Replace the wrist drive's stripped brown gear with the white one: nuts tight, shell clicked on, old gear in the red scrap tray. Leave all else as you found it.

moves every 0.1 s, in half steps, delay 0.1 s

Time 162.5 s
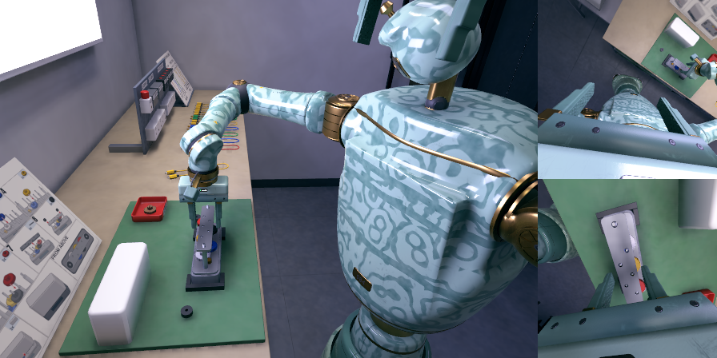C529 R467632425501600500401501487048e482569495 L536515350484598493455499589110e593497316

R477478566500424500500
R471488585501402502500
R469500593502392501490
R469506593502388501500
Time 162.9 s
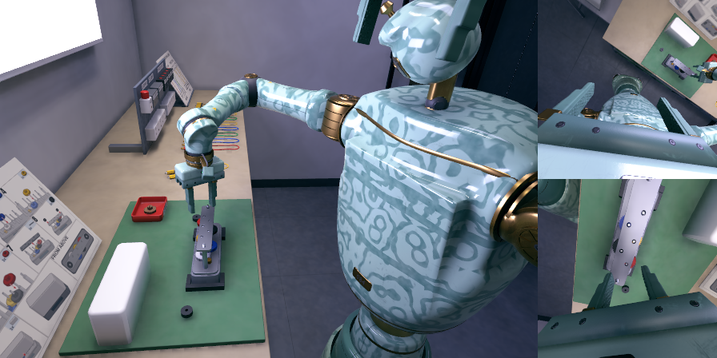C529 R462629441500600499427500432046e489566505 L536515351484598493455499589110e593497316

R471518585502388499500
R476540571502388499500
R480562555502388501500
R483578544502388501500
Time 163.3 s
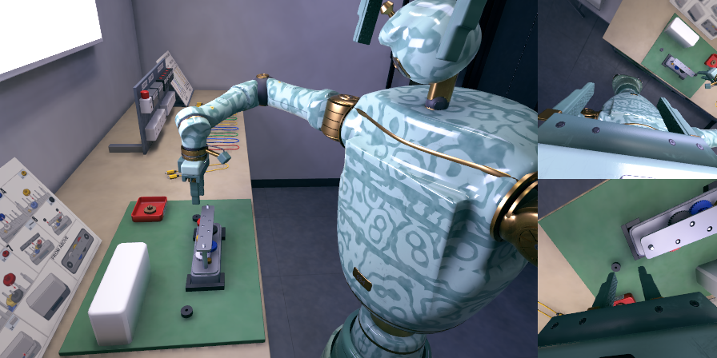C529 R456635458501600499505499400038e498568514 L536515351484598493455499589110e593497316

R487580535501398502500
R491568527501416502500
R495546518501444502500
R498520509500474500500
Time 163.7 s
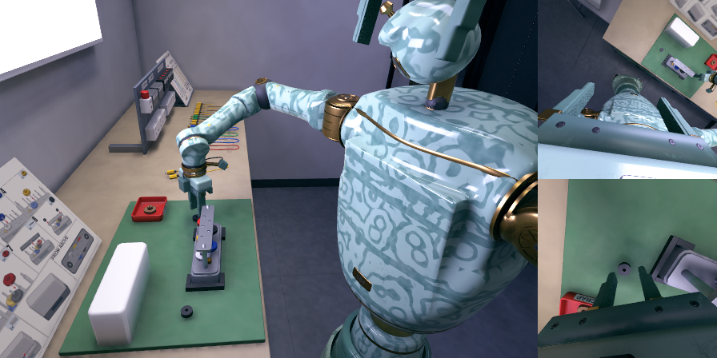C529 R453651465501600500568499427038e499571515 L536515351484598493455499589110e593497316

hold
hold
hold
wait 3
R501508498500514500500e495494497
